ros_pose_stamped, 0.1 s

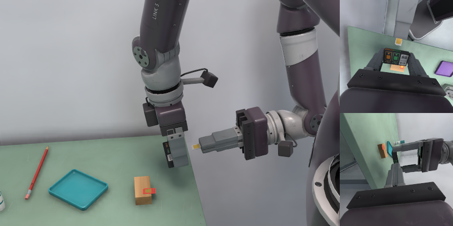R 378 -83 93, 71 68 -17, 11 12 99, 0. L 421 -41 90, -13 -12 -98, -69 73 1, 64. Camera 87 482 572, 47 -70 -54, -83 -56 0
right_pose: {position: {x: 0.3784, y: -0.0828, z: 0.0935}, orientation: {x: 0.296, y: 0.705, z: 0.592, w: 0.256}}
right_gripper: {position: 0.0000}
left_pose: {position: {x: 0.4210, y: -0.0412, z: 0.0903}, orientation: {x: 0.367, y: -0.926, z: 0.030, w: 0.082}}
left_gripper: {position: 0.0640}

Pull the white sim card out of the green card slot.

right_pose: {position: {x: 0.3774, y: -0.0843, z: 0.0937}, orientation: {x: 0.294, y: 0.705, z: 0.592, w: 0.256}}
left_pose: {position: {x: 0.4212, y: -0.0411, z: 0.0906}, orientation: {x: 0.367, y: -0.926, z: 0.030, w: 0.082}}
left_gripper: {position: 0.0581}
